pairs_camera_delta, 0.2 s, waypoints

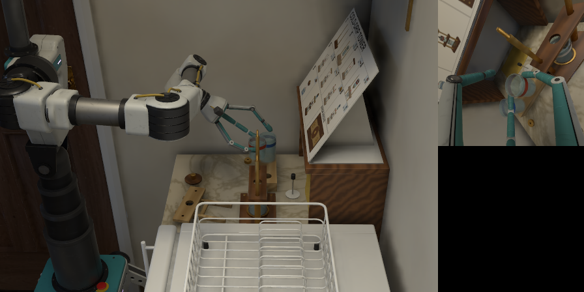R 124 -20 1750, 81 54 22, -56 64 52, 65, tips 0 -47 199, 31 17 200, -30 17 200. Base. Camera 1134, -4 -83 -55

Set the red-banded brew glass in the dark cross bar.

position x=-27 y=-7 z=-21 rotation rx=+0.1 ry=-0.5 rz=-0.3 grip=-15 thumb thumb_x=+0 thumb_y=+0 thumb_z=+0 index index_x=-13 index_y=-3 index_z=-3 middle middle_x=+14 middle_y=-3 middle_z=-3 | base forward=+0 left=+0 turn_left=+0.0
